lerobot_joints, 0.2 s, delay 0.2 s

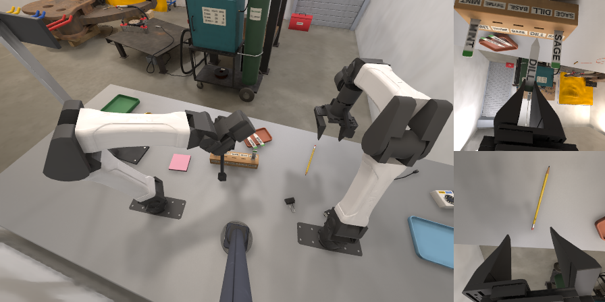R joints 2 26 72 83 91 -4, 396 -297 121, -4 -2 -100, -9 100 -2, 75. L joints 62 -14 122 39 136 44, 290 87 147, 81 1 -58, 2 100 5, 15. Camera -89 13 634, 56 11 -82, 19 -98 0
{"right_j1.pos": 1.7, "right_j2.pos": 26.5, "right_j3.pos": 72.2, "right_j4.pos": 83.4, "right_j5.pos": 91.4, "right_j6.pos": -3.7, "right_grip.pos": 100, "left_j1.pos": 61.8, "left_j2.pos": -14.2, "left_j3.pos": 122.0, "left_j4.pos": 39.4, "left_j5.pos": 136.4, "left_j6.pos": 44.5, "left_grip.pos": 20}

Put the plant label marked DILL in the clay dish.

{"right_j1.pos": 1.7, "right_j2.pos": 26.5, "right_j3.pos": 72.2, "right_j4.pos": 83.4, "right_j5.pos": 91.4, "right_j6.pos": -3.7, "right_grip.pos": 100, "left_j1.pos": 60.6, "left_j2.pos": -9.3, "left_j3.pos": 114.6, "left_j4.pos": 40.5, "left_j5.pos": 131.3, "left_j6.pos": 27.7, "left_grip.pos": 18}
